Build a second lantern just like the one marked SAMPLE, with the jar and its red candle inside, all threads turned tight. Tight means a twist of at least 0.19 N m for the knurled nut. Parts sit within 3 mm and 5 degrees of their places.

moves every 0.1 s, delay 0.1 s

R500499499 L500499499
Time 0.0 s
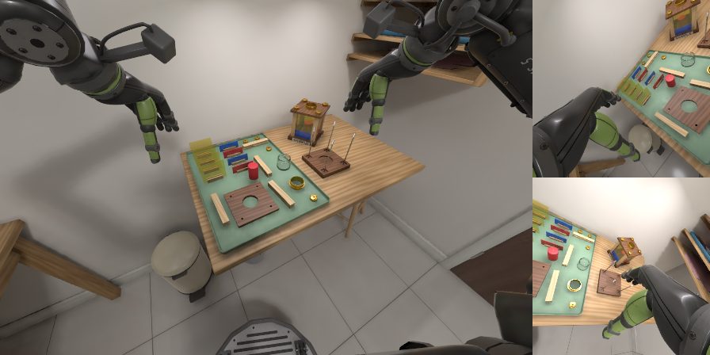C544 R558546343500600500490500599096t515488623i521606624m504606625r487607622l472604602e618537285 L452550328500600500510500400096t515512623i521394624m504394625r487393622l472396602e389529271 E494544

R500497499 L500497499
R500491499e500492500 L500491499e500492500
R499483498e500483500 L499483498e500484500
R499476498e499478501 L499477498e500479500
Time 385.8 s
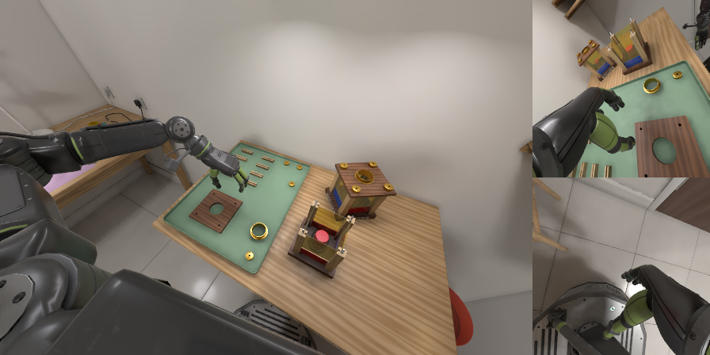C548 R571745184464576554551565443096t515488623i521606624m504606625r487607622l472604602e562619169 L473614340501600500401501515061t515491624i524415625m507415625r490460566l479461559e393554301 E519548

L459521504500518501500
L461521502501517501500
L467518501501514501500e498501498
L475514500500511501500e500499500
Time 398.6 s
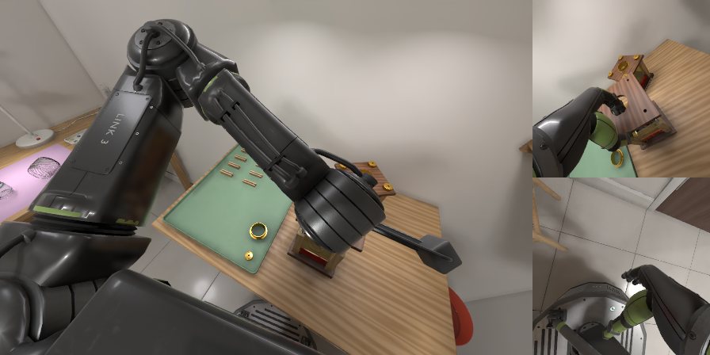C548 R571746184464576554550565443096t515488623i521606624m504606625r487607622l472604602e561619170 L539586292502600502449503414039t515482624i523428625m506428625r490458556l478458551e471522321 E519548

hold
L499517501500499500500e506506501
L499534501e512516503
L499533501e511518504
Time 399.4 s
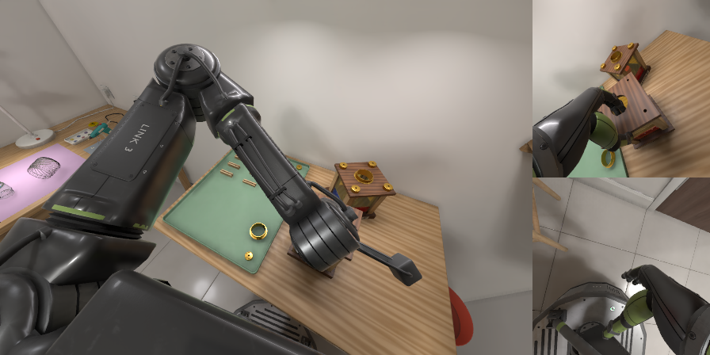C548 R571745184464576554550565443096t515488623i521606624m504606625r487607622l472604602e561619169 L539601292502600502450503414039t515482624i523428625m506428625r490458556l478458551e476529323 E519548

L500500502
L499500502
L497499502
L497499501
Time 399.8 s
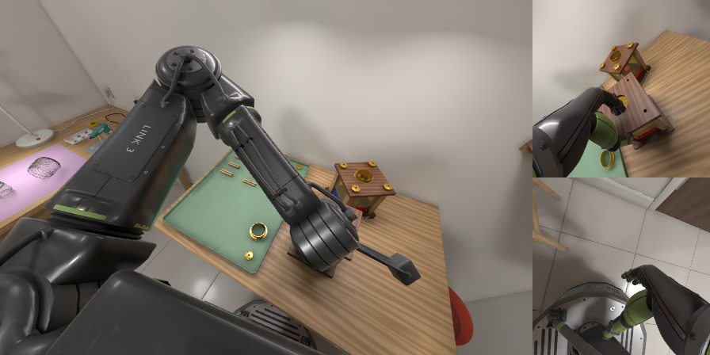C548 R571746185464576554550565443096t515488623i521606624m504606625r487607622l472604602e561619170 L539601293502600502450503414039t515483624i523428625m506428625r490458556l478458551e476530323 E519548

L497499500
L498500499
L499500498
L500499499
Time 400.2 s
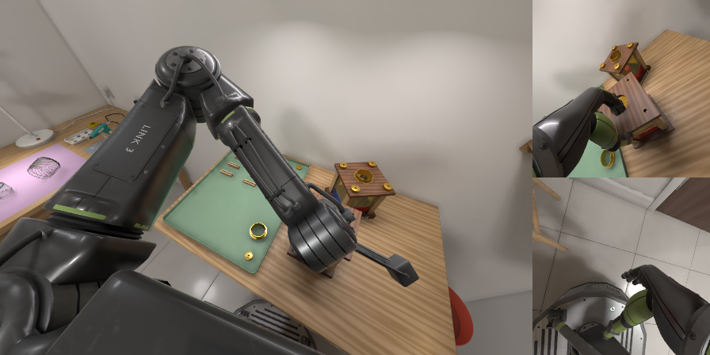C548 R571746184464576554550565443096t515488623i521606624m504606625r487607622l472604602e561619169 L539601292502600502450503414039t515482624i523428625m506428625r490458556l478458551e475530323 E519548

L502499501
hold
L500500502
L498501502
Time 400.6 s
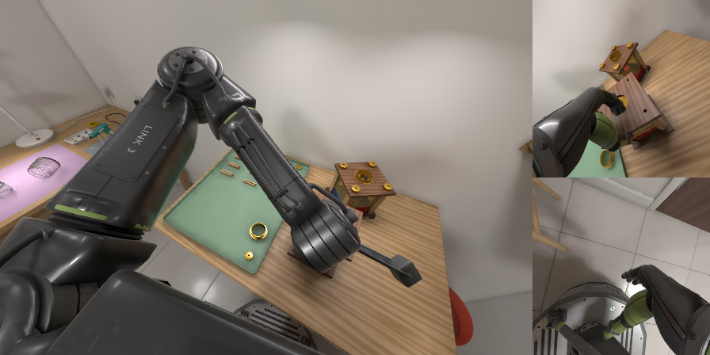C548 R571745184464576554550565443096t515488623i521606624m504606625r487607622l472604602e561619169 L539601292502600502450503414039t515482624i523428625m506428625r490458556l478458551e476530323 E519548

L497501501
L498501500t503473494m499513496r500499500
hold
hold
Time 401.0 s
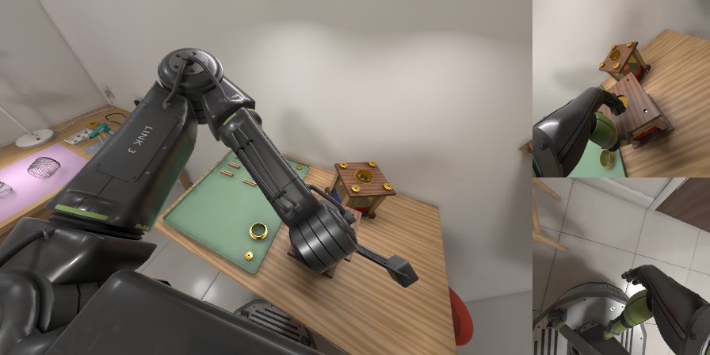C548 R571745184464576554550565443096t515488623i521606624m504606625r487607622l472604602e561619169 L539602292502600502450503414040t515483624i523428625m506428625r490457556l478458551e476530323 E519548

L499499501
hold
L499502501
L499504501
L499506501
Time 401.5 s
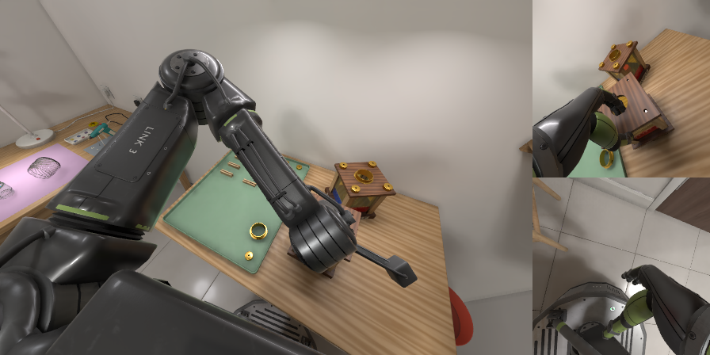C548 R571745184464576554550565443096t515488623i521606624m504606625r487607622l472604602e561619169 L539603292502600502450503414040t515483624i523428625m506428625r490457556l478458551e476531323 E519548

L499505500
L499503500
hold
hold
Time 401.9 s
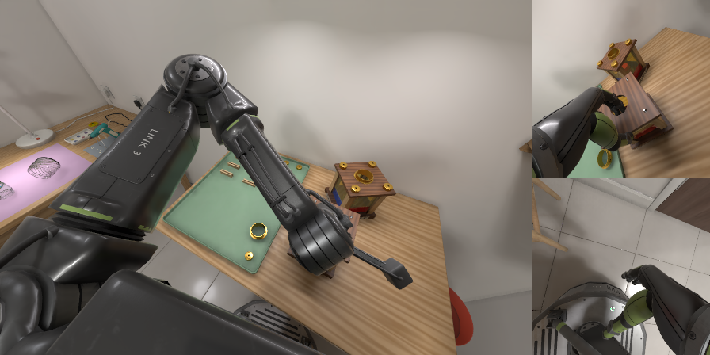C548 R571745184464576554550565443096t515488623i521606624m504606625r487607622l472604602e561619169 L539605292502600502450503414040t515483624i523428625m506428625r490457556l478458551e477532323 E519548

hold
Lt501486498i500507499m500507498
Lt500501500i500501500m500501500
Lt500502500i500498500m500498500
Lt500503500i500496500m500495500
Lt500506500i500491500m500490500r500501502l500501501
